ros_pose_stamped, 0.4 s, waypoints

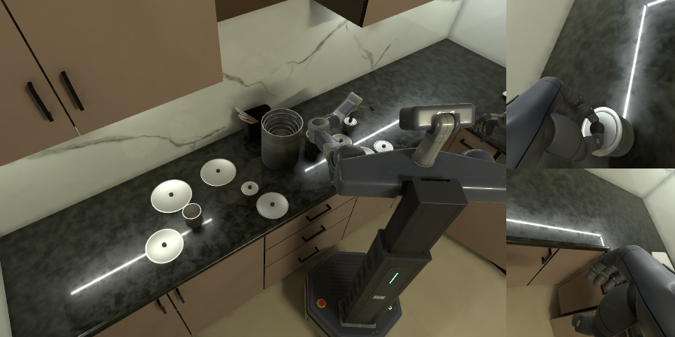R 399 -413 279, 0 0 -100, 100 0 0, 48, tips 15 15 124, 21 79 125, 4 79 125, -13 80 122, -27 81 109. L 713 60 70, 0 0 -100, -97 24 0, 5, tips 14 -32 124, 18 -59 126, 7 -45 63, -10 -43 56, -22 -42 51. Base. Camera -715 473 1321, 64 6 -77, 7 -100 -2
right_pose: {position: {x: 0.3988, y: -0.4130, z: 0.2788}, orientation: {x: -0.706, y: -0.708, z: 0.002, w: 0.001}}
right_gripper: {position: 0.0484}
right_thumb: {thumb_x: 0.0153, thumb_y: 0.0153, thumb_z: 0.1243}
right_index: {index_x: 0.0212, index_y: 0.0789, index_z: 0.1254}
right_middle: {middle_x: 0.0044, middle_y: 0.0785, middle_z: 0.1254}
right_ring: {ring_x: -0.0127, ring_y: 0.0797, ring_z: 0.1215}
right_little: {little_x: -0.0271, little_y: 0.0813, little_z: 0.1093}
left_pose: {position: {x: 0.7133, y: 0.0605, z: 0.0696}, orientation: {x: -0.617, y: 0.787, z: 0.001, w: 0.001}}
left_gripper: {position: 0.0055}
left_thumb: {thumb_x: 0.0143, thumb_y: -0.0320, thumb_z: 0.1240}
left_index: {index_x: 0.0184, index_y: -0.0594, index_z: 0.1256}
left_middle: {middle_x: 0.0069, middle_y: -0.0455, middle_z: 0.0627}
left_ring: {ring_x: -0.0101, ring_y: -0.0432, ring_z: 0.0556}
left_little: {little_x: -0.0220, little_y: -0.0421, little_z: 0.0506}
base: {forward: 0.0000, left: 0.0000, turn_left: 0.000}

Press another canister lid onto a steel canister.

right_pose: {position: {x: 0.3987, y: -0.4125, z: 0.2790}, orientation: {x: -0.706, y: -0.708, z: 0.001, w: 0.004}}
right_gripper: {position: 0.0480}
right_thumb: {thumb_x: 0.0154, thumb_y: 0.0150, thumb_z: 0.1243}
right_index: {index_x: 0.0211, index_y: 0.0790, index_z: 0.1254}
right_middle: {middle_x: 0.0044, middle_y: 0.0785, middle_z: 0.1255}
right_ring: {ring_x: -0.0127, ring_y: 0.0795, ring_z: 0.1215}
right_little: {little_x: -0.0270, little_y: 0.0806, little_z: 0.1092}
left_pose: {position: {x: 0.7126, y: 0.0609, z: 0.0993}, orientation: {x: -0.620, y: 0.785, z: 0.000, w: 0.001}}
left_gripper: {position: 0.0000}
left_thumb: {thumb_x: 0.0188, thumb_y: -0.0541, thumb_z: 0.1160}
left_index: {index_x: 0.0198, index_y: -0.0365, index_z: 0.1155}
left_middle: {middle_x: 0.0069, middle_y: -0.0447, middle_z: 0.0634}
left_ring: {ring_x: -0.0102, ring_y: -0.0435, ring_z: 0.0554}
left_little: {little_x: -0.0216, little_y: -0.0421, little_z: 0.0505}
base: {forward: 0.0000, left: -0.0004, turn_left: 0.000}
